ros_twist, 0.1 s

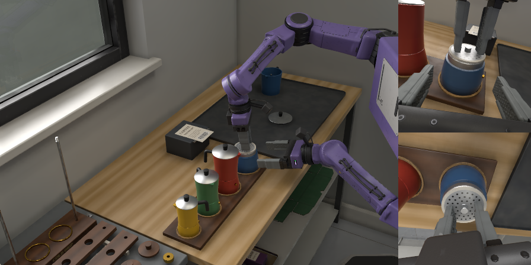R 519 -106 103, -14 3 -99, -19 -98 0, 32. L 457 -82 74, 91 -34 -22, -35 -94 1, 94. Camera 592 1180 940, 5 -85 -52, -100 -3 -5

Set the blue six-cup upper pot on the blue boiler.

right_twist: {linear: {x: -0.005, y: -0.010, z: 0.044}, angular: {x: 0.00, y: 0.00, z: 0.00}}
right_gripper: {position: 0.032}
left_twist: {linear: {x: 0.000, y: 0.000, z: 0.000}, angular: {x: 0.00, y: 0.00, z: 0.00}}
left_gripper: {position: 0.094}
